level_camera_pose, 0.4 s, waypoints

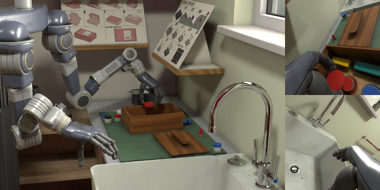R -132 566 1312, 34 94 -6, 93 -34 -14, 96, tips 15 -12 123, 21 106 124, 4 106 125, -13 107 122, -28 104 102. L 40 601 2043, 1 100 -1, -91 2 42, 49, tips 15 -11 125, 24 -74 126, 6 -75 125, -10 -41 63, -21 -40 57. Base. Camera 1557, 0 27 96, 100 -1 0
R467641578534594494593466486096t500500500i500500500m500500500r500500500l500500500 L510650761501600499409502542049t500500500i500500500m500500500r500500500l500500500 B500500500

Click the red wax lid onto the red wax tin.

R467641578533594494593466486096 L510659760501600500410501544034t500497500i500502500m500501500
